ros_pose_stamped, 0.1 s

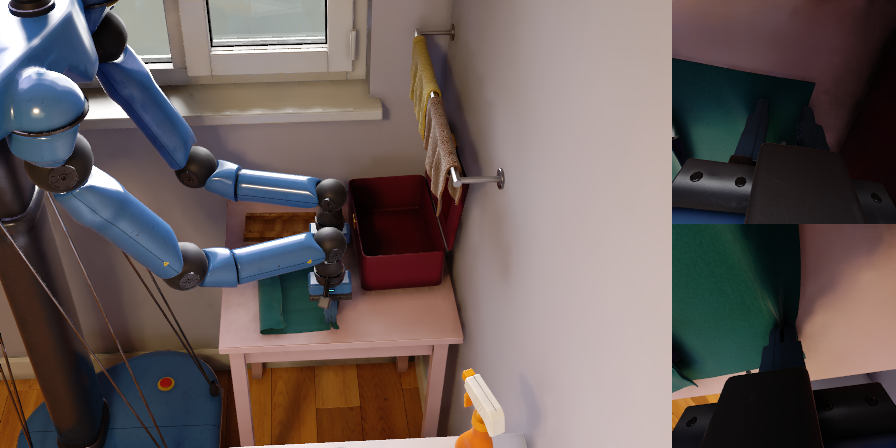R 546 -50 14, 1 0 -100, 100 1 1, 2. L 547 107 21, -4 -1 -100, 100 0 -4, 32. Base. Camera 495 -1392 1468, 4 75 -66, 100 -5 0
right_pose: {position: {x: 0.5465, y: -0.0499, z: 0.0137}, orientation: {x: 0.704, y: 0.710, z: 0.001, w: 0.004}}
right_gripper: {position: 0.0023}
left_pose: {position: {x: 0.5469, y: 0.1072, z: 0.0211}, orientation: {x: -0.707, y: -0.707, z: 0.019, w: 0.010}}
left_gripper: {position: 0.0318}
base: {forward: 0.0000, left: 0.0000, turn_left: 0.000}

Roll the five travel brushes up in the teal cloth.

right_pose: {position: {x: 0.5460, y: -0.0505, z: 0.0104}, orientation: {x: 0.704, y: 0.710, z: -0.001, w: 0.003}}
right_gripper: {position: 0.0016}
left_pose: {position: {x: 0.5479, y: 0.1068, z: 0.0208}, orientation: {x: -0.707, y: -0.707, z: 0.013, w: 0.008}}
left_gripper: {position: 0.0348}
base: {forward: 0.0001, left: 0.0000, turn_left: 0.000}
